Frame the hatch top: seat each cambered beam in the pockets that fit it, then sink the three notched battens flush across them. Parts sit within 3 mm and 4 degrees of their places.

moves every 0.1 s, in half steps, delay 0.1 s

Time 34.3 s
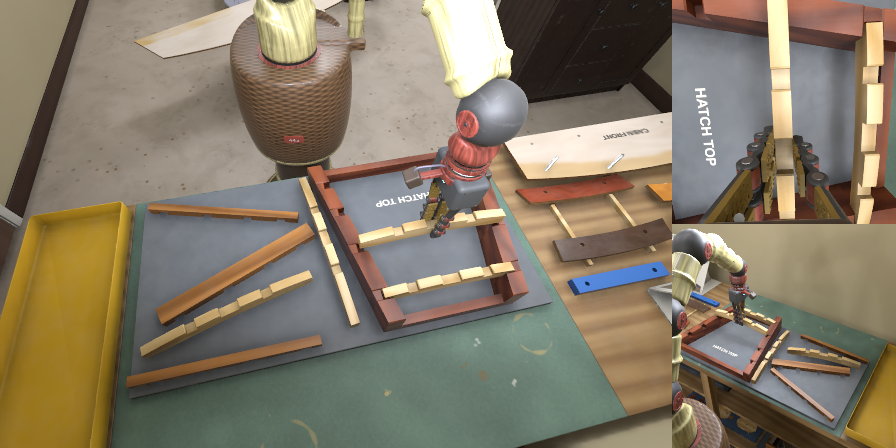C560 R552645332501600499522499402017e505518410

R498508501
R499508503
R497506503
R497506503
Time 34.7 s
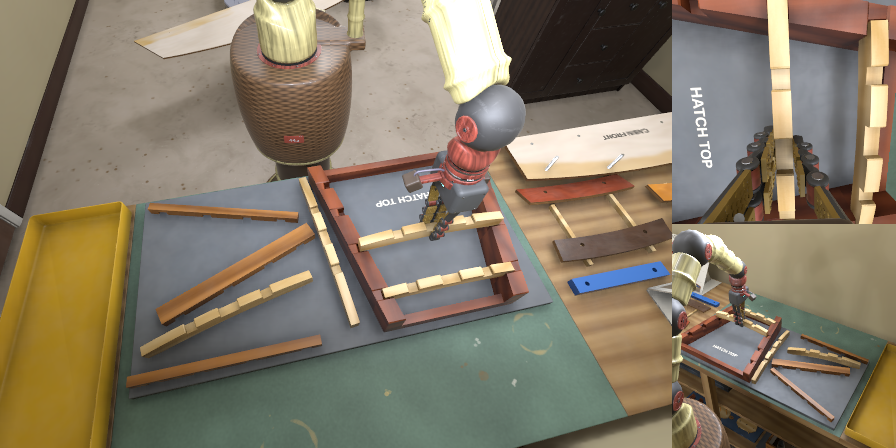C560 R552647332501600498522498403017e506518409

R498506501
R498508501
R498508501
R499508503500498500500
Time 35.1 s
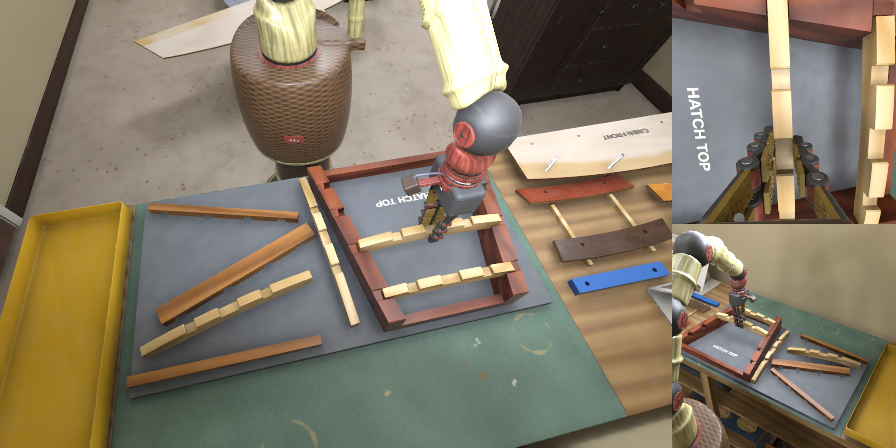C560 R552650332501600499522498402017e506520409

R499506503
R498506501
R498506501
R498506501
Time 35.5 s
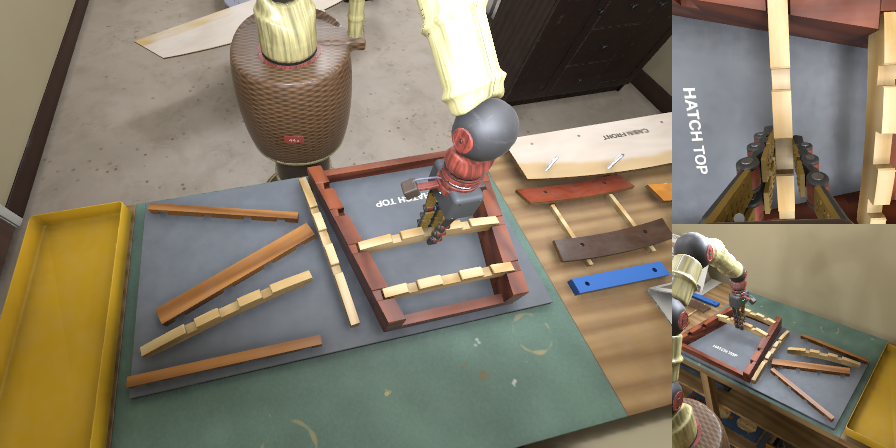C560 R552652332500600499522499403017e507521408

hold
hold
R496500502498500501519
hold
hold
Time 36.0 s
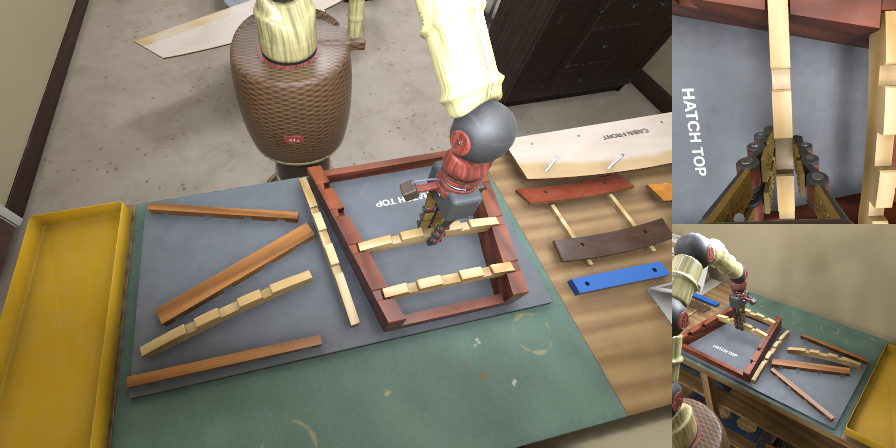C560 R552653332501600499522499403017e507521407

hold
hold
R499498503
hold
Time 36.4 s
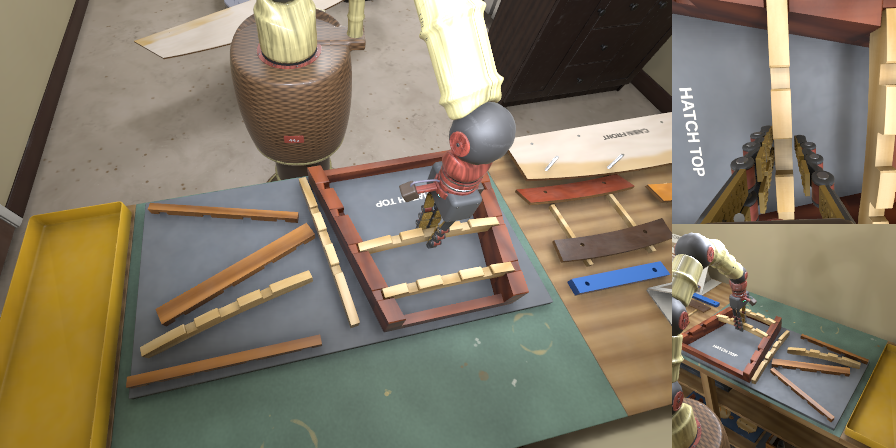C560 R552653332501600499522498403028e507522407

hold
R497492503
R497480503
R496462502
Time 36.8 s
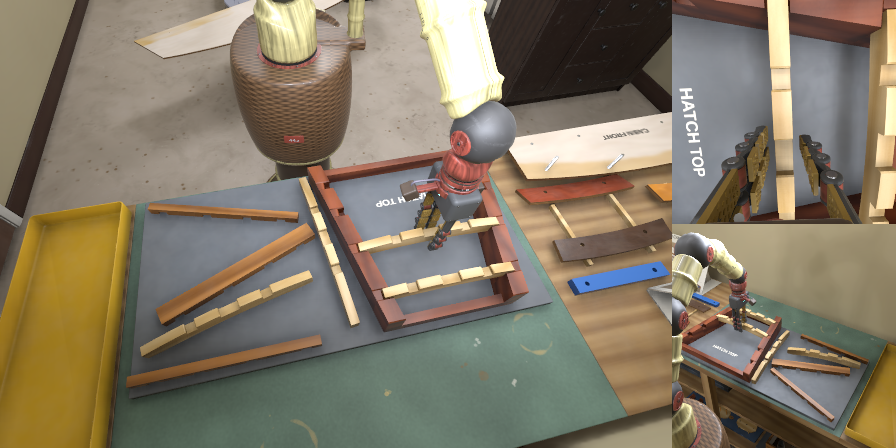C560 R552653332500600498522498403036e507521407

R496442502
R494434502
R476452495500498500503
R453478487502496499500
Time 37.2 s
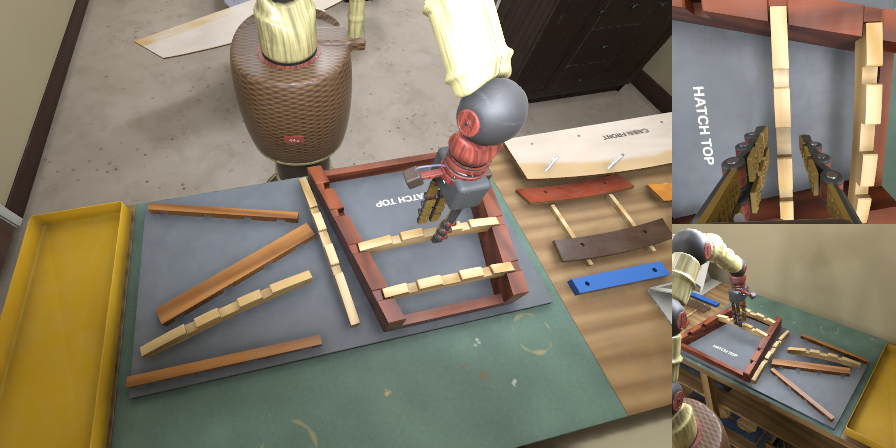C560 R551643332501600498522498403036e505516411

R425494475502494499500
R406496465500494500500
R393496462500492500503
R392496462500492500500
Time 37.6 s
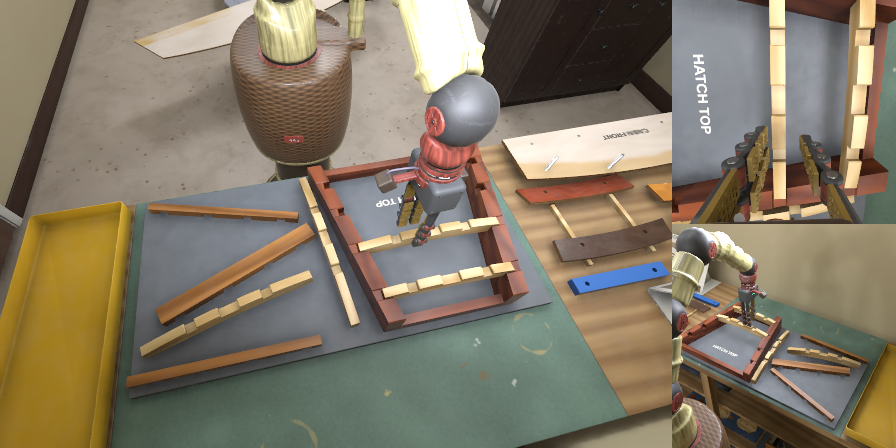C560 R537640327501600499526498403038e498515409

R392498462501492502500
R392498462501492502500
R393498462498492501500
R393496462498494501500
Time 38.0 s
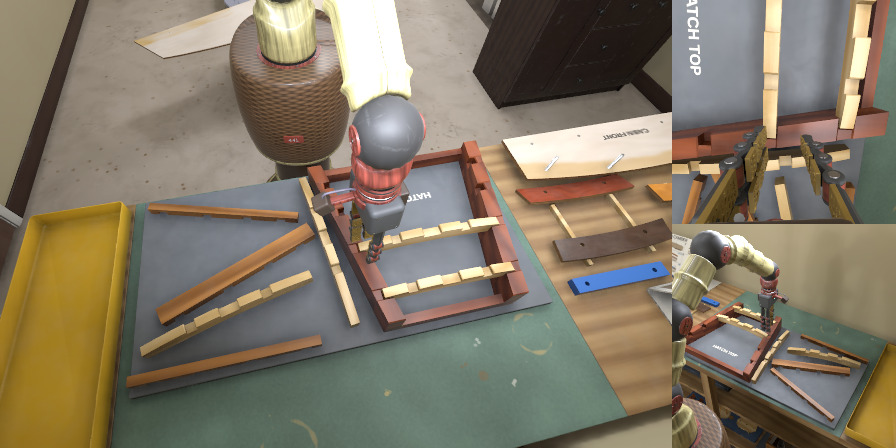C560 R514640318501600500532499405039e487515405

R392496462499494503500
R392496462501492502500
R393496462500492500500
R393496462498492501500
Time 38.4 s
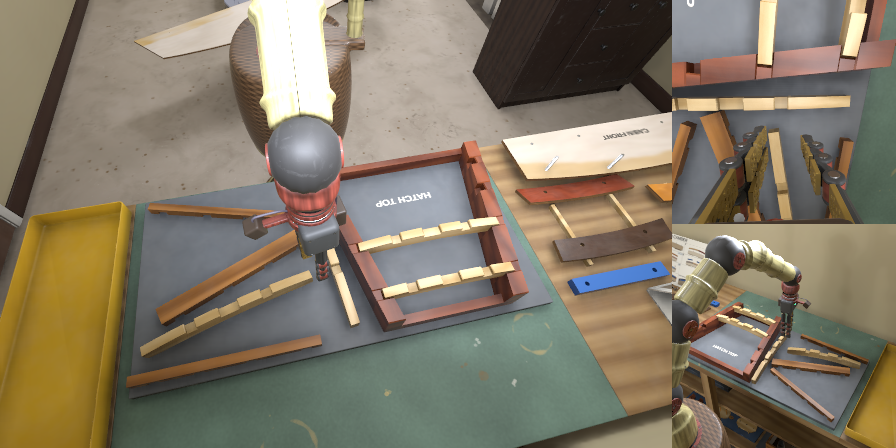C560 R488640308501600500538499407039e474518399

R392496462498492501500
R392498462499492503500
R394504463501494502500
R403510464500494500500
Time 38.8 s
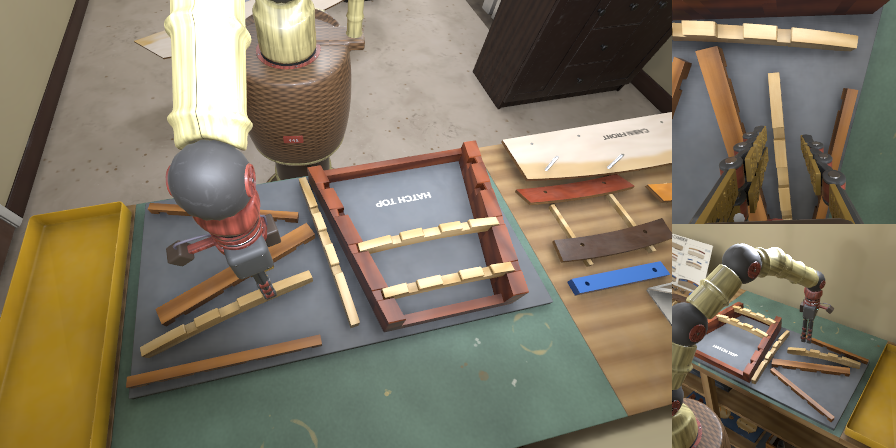C560 R468640300501600499543499410039e467522395

R428516473498496501500
R455518486498496501500
R481510497
R496502502
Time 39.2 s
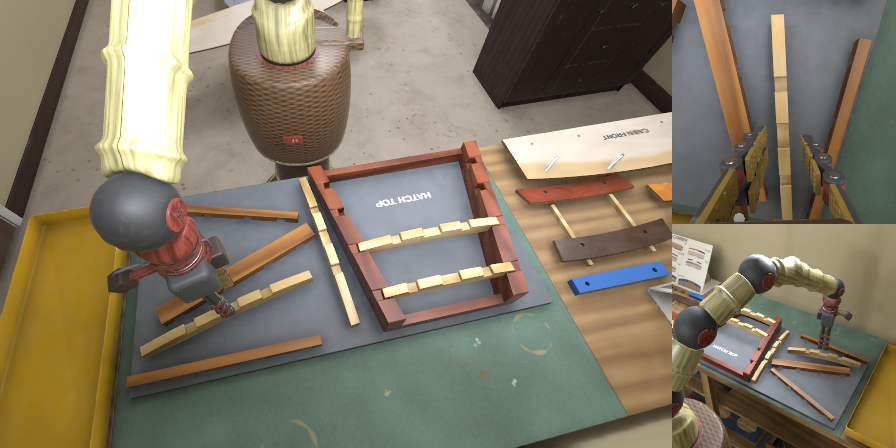C560 R452644294501600500546499411039e459528390

hold
hold
hold
hold
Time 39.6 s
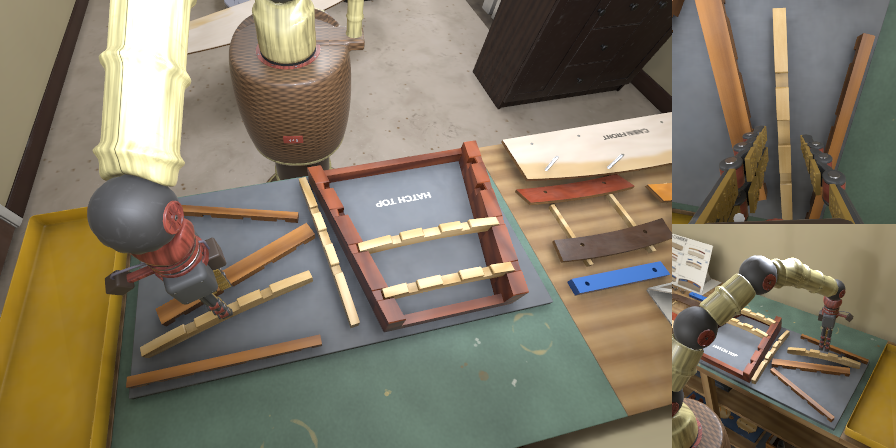C560 R452645294501600500546499411039e459528389

hold
R502496504
hold
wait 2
R498502501
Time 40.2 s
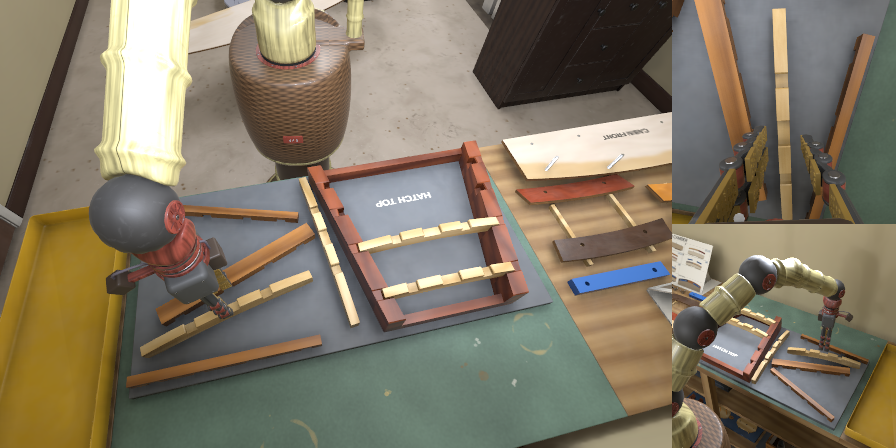C560 R452645294501600499546499411039e459528389

R498510501
R498524501499500503500
R499536503
R501546502
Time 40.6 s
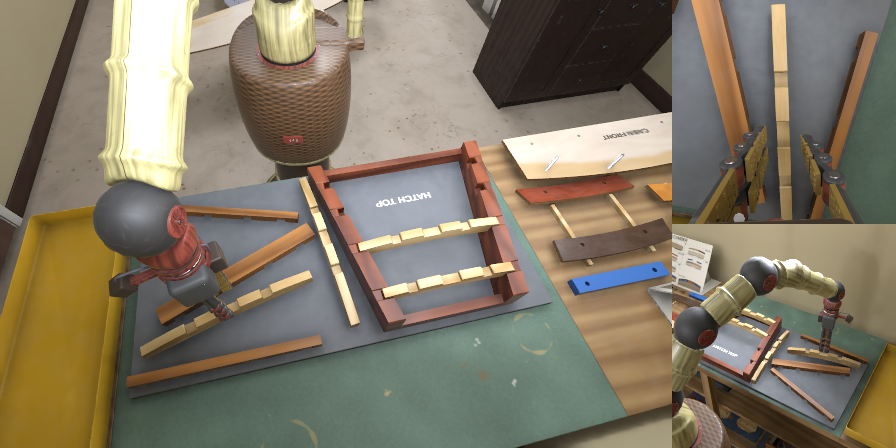C560 R452648294500600499546499411039e459530388

R501550502
R501546502
R499538503500502500469
R499522503
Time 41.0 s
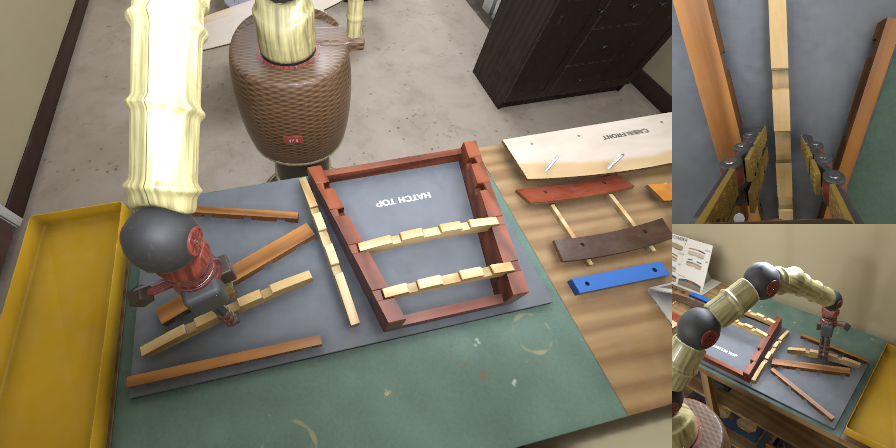C560 R452659294500600499546500411039e459535385

R499512503
R500502500
hold
hold
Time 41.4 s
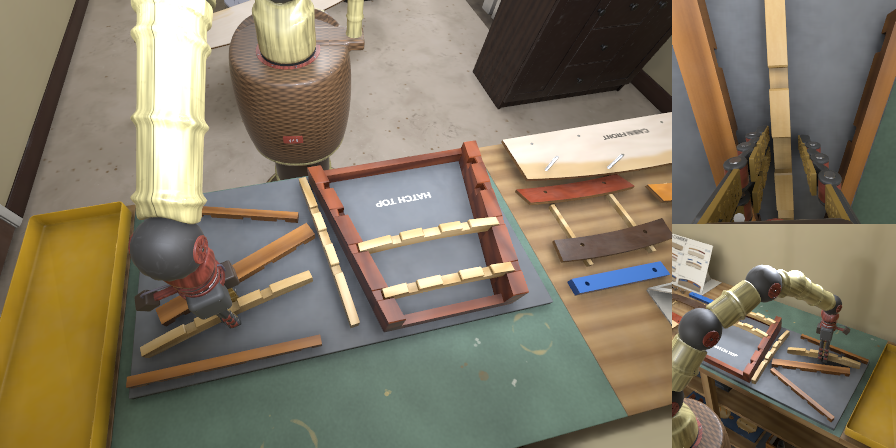C560 R452663294500600500545500411030e459537384

hold
hold
hold
hold
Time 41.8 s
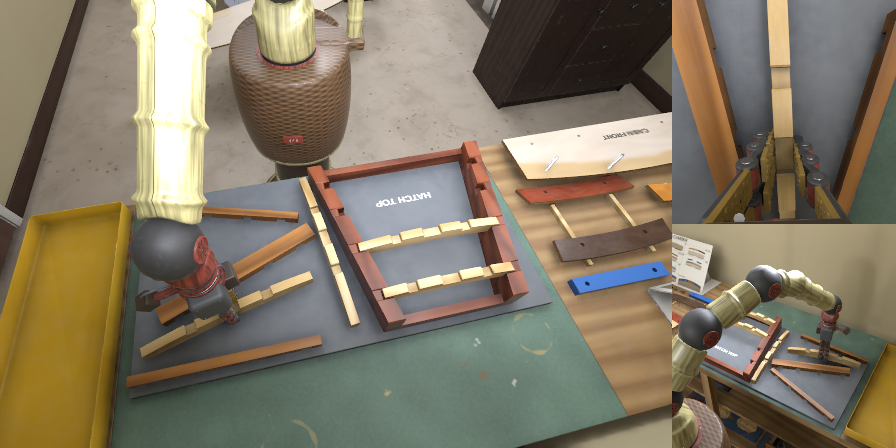C560 R452663294500600500545500411018e459537384

R499494503
hold
hold
hold
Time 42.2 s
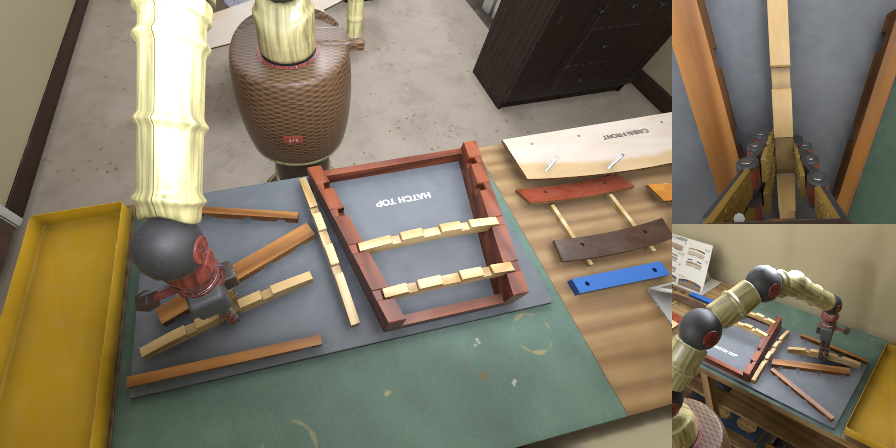C560 R452663294500600500545500411017e459537384

R500482504
R502462506
R513436510
R525418520
R543414532500504500500
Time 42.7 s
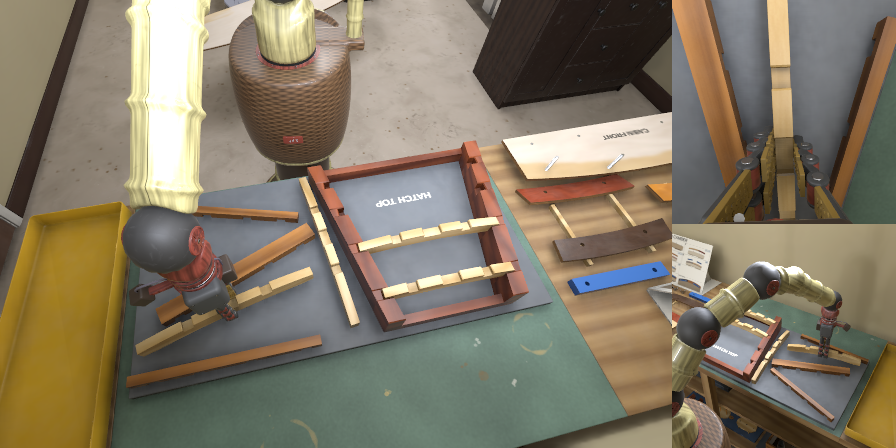C560 R453656294500600499545499411017e459533387

R561424542500506500500
R575444551500506500500
R584462556502506499500
R587482559502506499500
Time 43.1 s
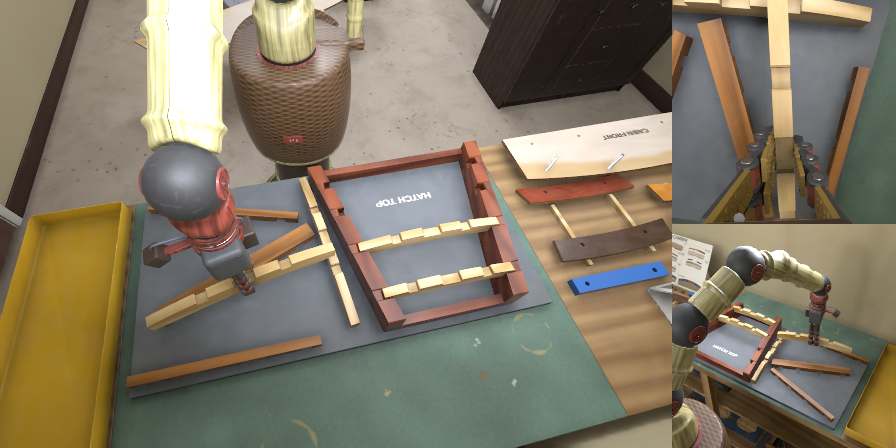C560 R465641302499600498542499409017e465520397

R589494559502506499500
R590498560502506499500
R588498561501506497500
R588496561499508498500
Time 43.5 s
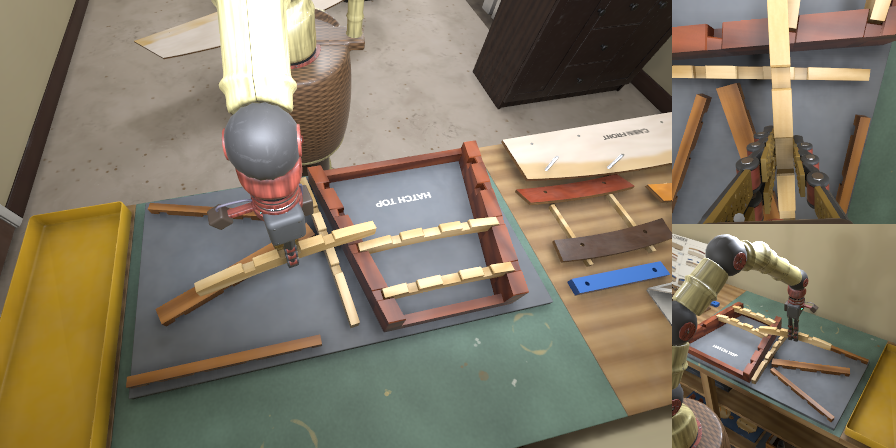C560 R487639316499600499537499407017e476512407

R588496561500508500500
R588496561502506499500
R587498559501506497500
R587498559501506497500
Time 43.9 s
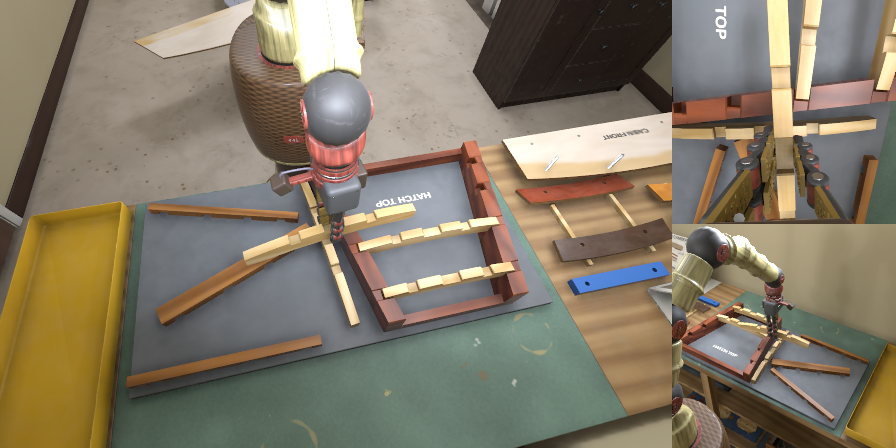C560 R506639329499600499532499405017e484508415

R587496559502506499500
R587496559500508500500
R588498561500508500500
R587496559501506497500
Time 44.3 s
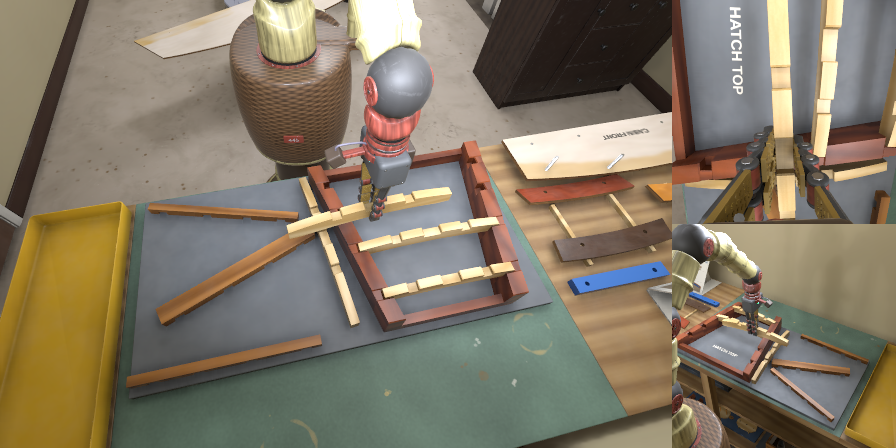C560 R523639340499600499528499404017e490507420

R584498558501506497500
R573510550501506497500
R557520539
R533524523502502499500
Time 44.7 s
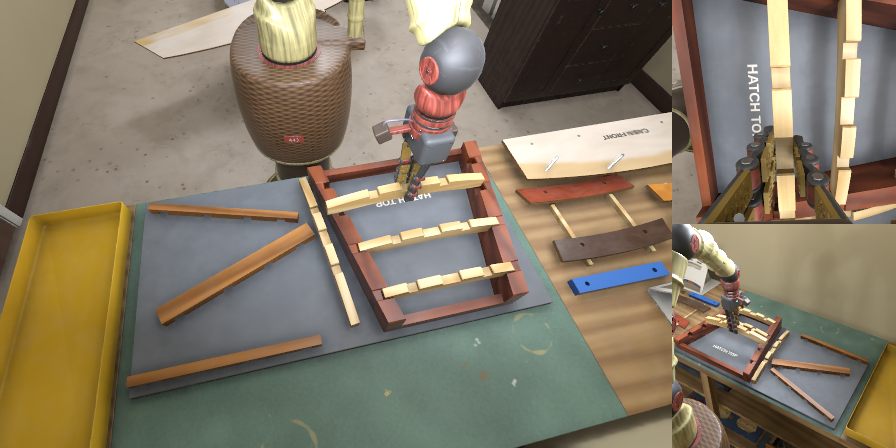C560 R541640352499600498523499403017e498506425

R511522511
R500510504
R496500502499500498500
hold
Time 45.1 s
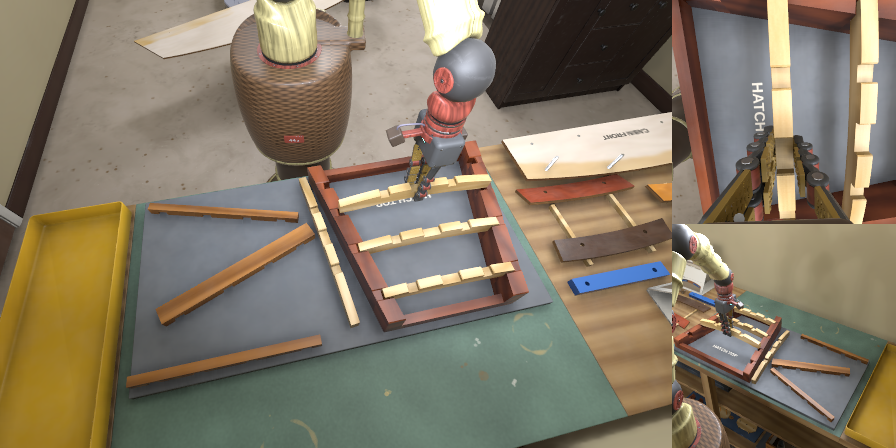C560 R546646355499600500522500403017e501508424

R499494503
hold
R499500503497500499500
R500506504497500497500
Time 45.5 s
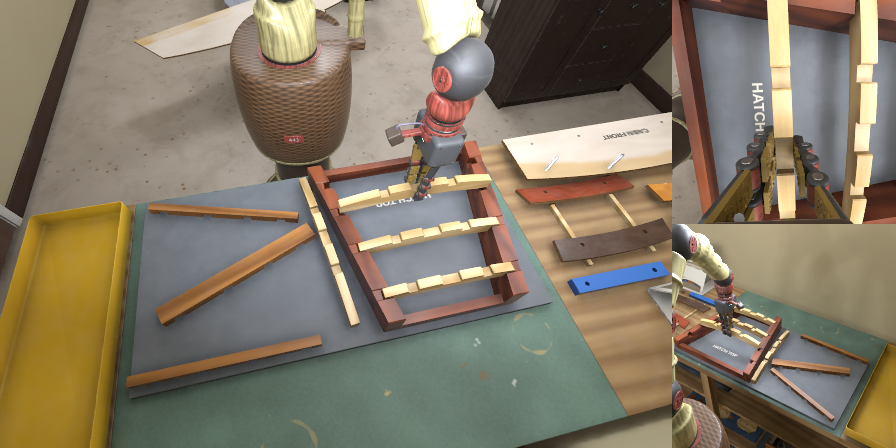C560 R546645355500600499522499403017e501508424

R500506504
R499504503
R498506501
R498508501
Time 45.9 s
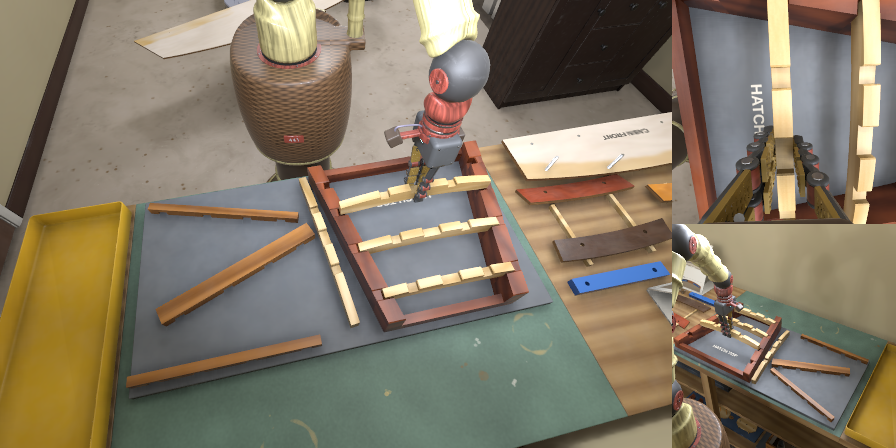C560 R546647356501600498522498403017e501508424

R496508502
R496506502
R497506503
R499506503
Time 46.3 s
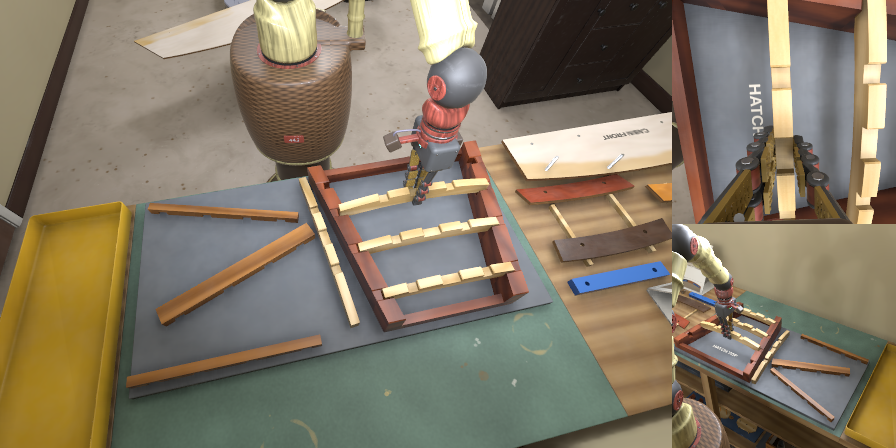C560 R546650355501600498522498403017e502510423

R499508503
R498506501
R498506501
R498504501
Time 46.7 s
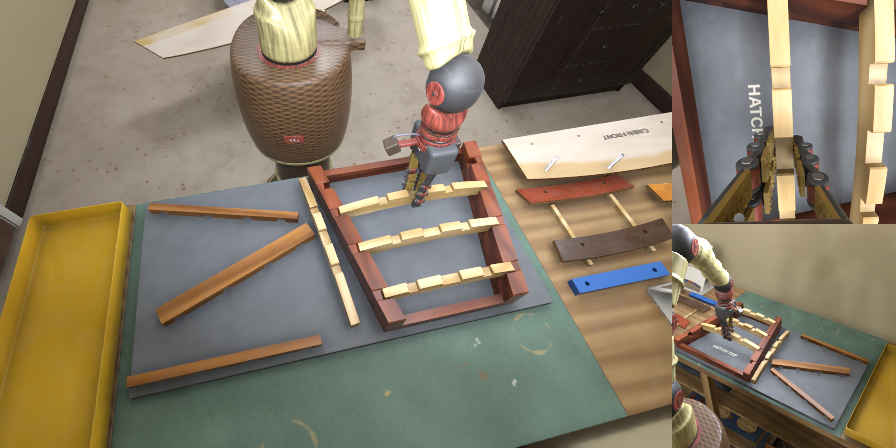C560 R546652356501600498522498403017e502511422

hold
R499500503
hold
hold
R498496501
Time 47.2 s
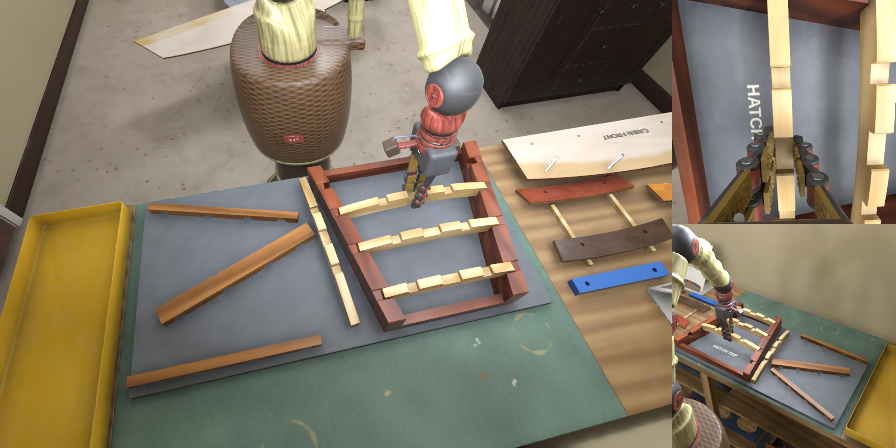C560 R546653356501600498522498402017e503511421

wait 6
R499496503500500500500
R499496503500500500519
hold
R496496502
hold
hold
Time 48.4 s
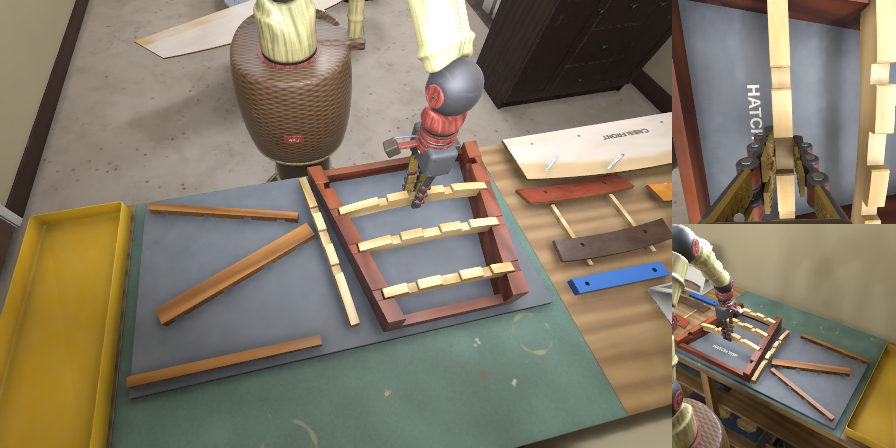C560 R546653355501600498522498402018e503511421

hold
hold
hold
R499494503
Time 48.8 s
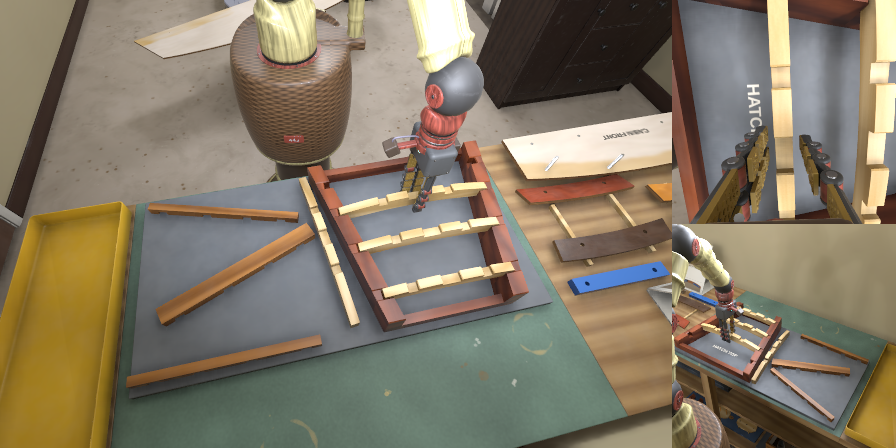C560 R546653355501600498522498402036e503511421

R499480503497500499500
R497464503
R497442503
R494436500500502500488
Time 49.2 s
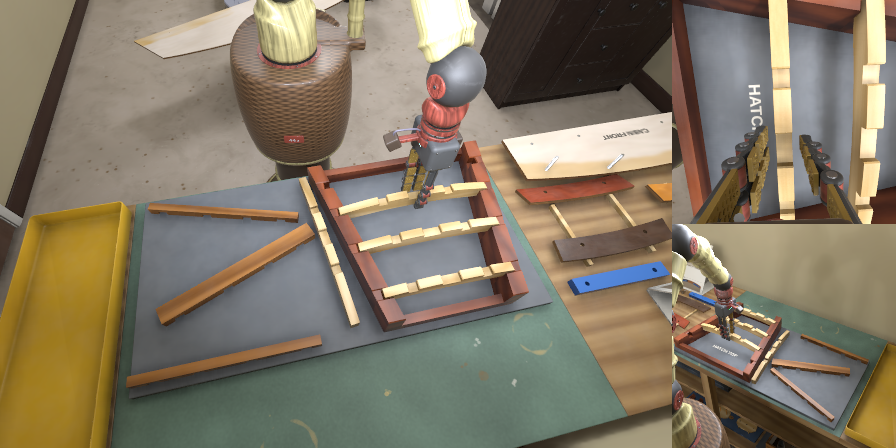C560 R546648356501600497522497403036e501509423

R489452494500510500500
R479480485502518499500
R470494474502528499500
R460496467500536500500
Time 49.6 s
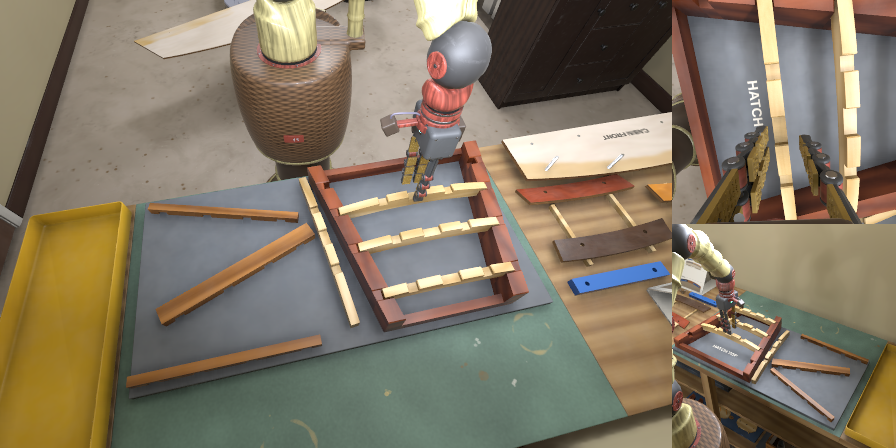C560 R543640353501600497513497401034e498506426

R458496465500540500500
R456496466500540500500
R456496466500540500500
R456496466500540500500
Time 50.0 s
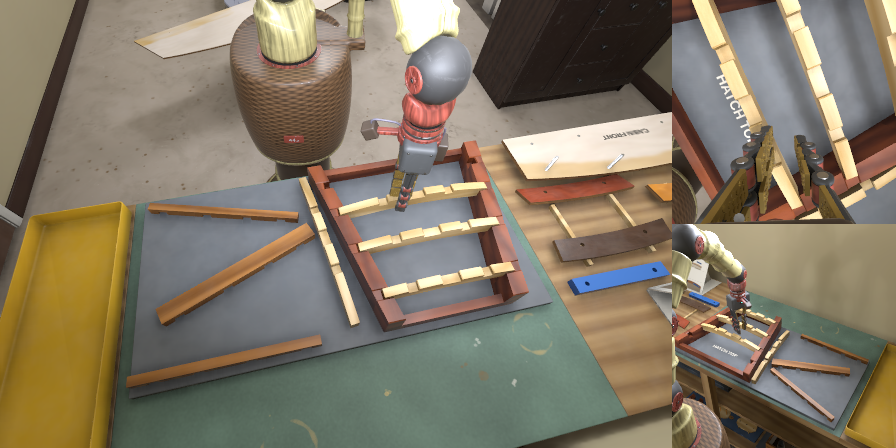C560 R534640345501600498483498401024e495507422

R458496465500540500500
R458496465500540500500
R457496464500540500500
R457496464500538500500
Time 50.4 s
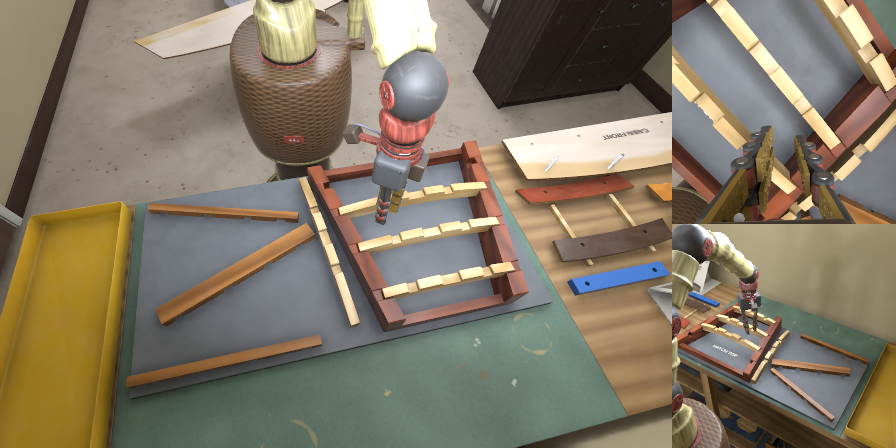C560 R526640337501600498455499411024e492508418

R456496466500538500500
R456496466500540500500
R458496465500540500500
R458498465498540501500
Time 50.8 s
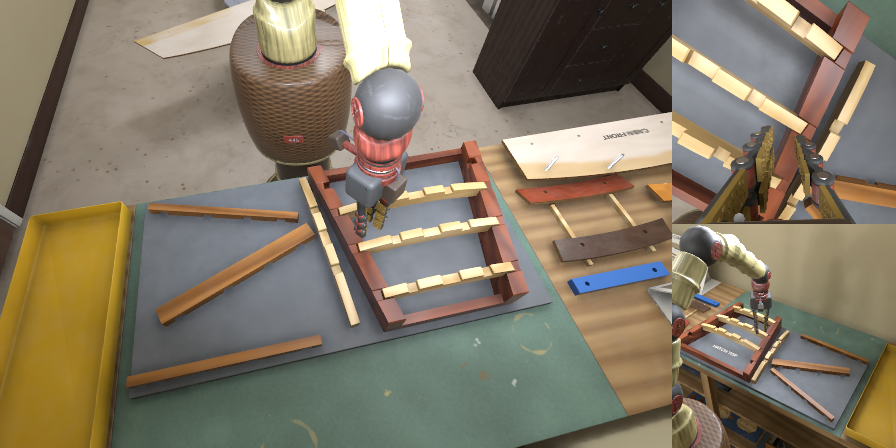C560 R517640329501600499431500428024e488510413

R458498465498540501500
R458496465500540500500
R458498465500538500500
R461506468500534500500
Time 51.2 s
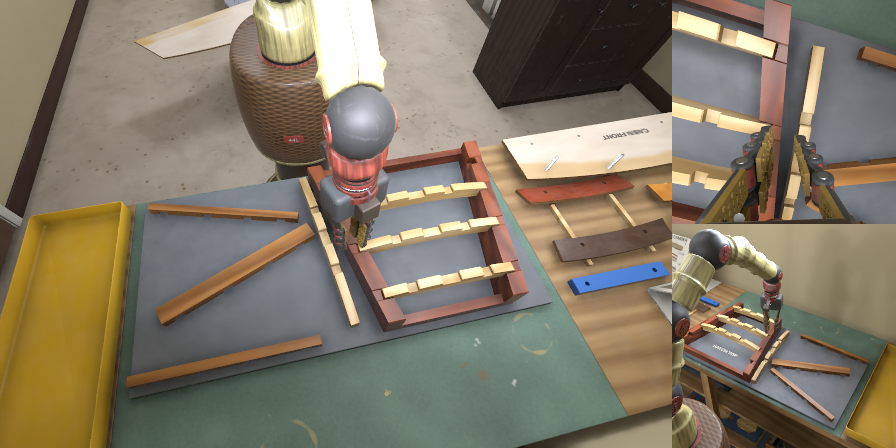C560 R508640321501600499413500451024e485513408

R471514477500526500500
R482518488500516500500
R492510497500508500500
R496500502
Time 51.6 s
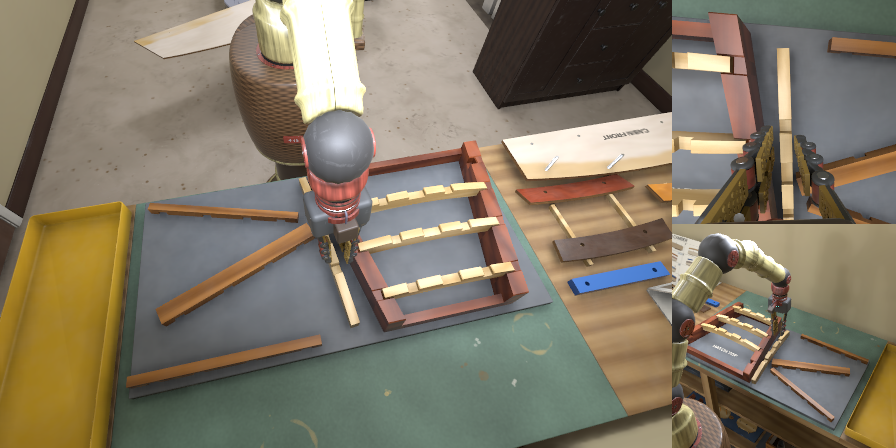C560 R503644316501600500406501467024e483516404

hold
hold
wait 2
R496498502
R496498502
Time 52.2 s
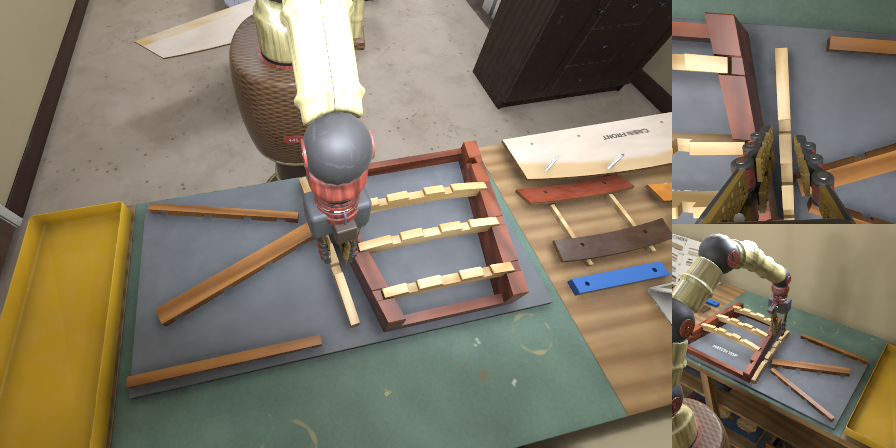C560 R503644316501600500406500467024e482516403

hold
hold
R496504502498500501500
R496514502
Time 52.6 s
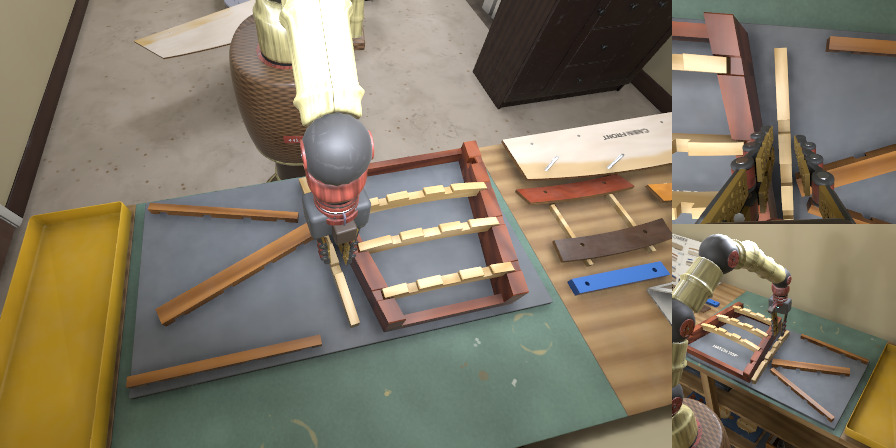C560 R503644316501600499406500467024e482517403

R498532501
R498546501
R498552501
R498548501500500500484
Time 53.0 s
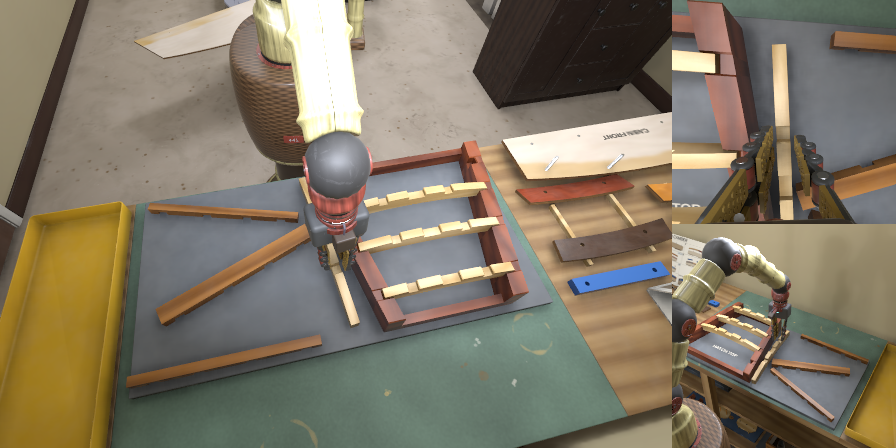C560 R502652316500600499406500467024e483520401

R499534503
R499518503
R499504503
hold
